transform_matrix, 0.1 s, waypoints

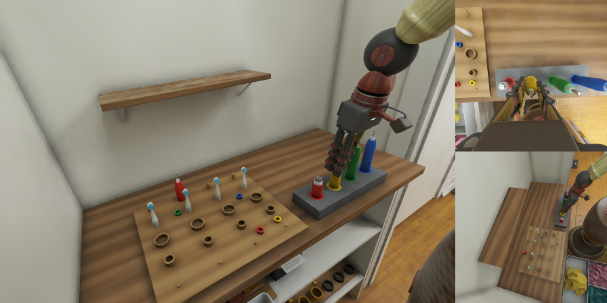R 422 -15 108, 20 -4 -98, -19 -98 0, 24. Base. Camera 220 510 432, 70 -54 -47, -64 -76 -7
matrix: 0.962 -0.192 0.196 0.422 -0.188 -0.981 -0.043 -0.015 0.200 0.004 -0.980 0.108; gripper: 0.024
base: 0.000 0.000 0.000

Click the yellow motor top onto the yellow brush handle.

matrix: 0.963 -0.188 0.194 0.423 -0.184 -0.982 -0.040 -0.015 0.198 0.003 -0.980 0.106; gripper: 0.043
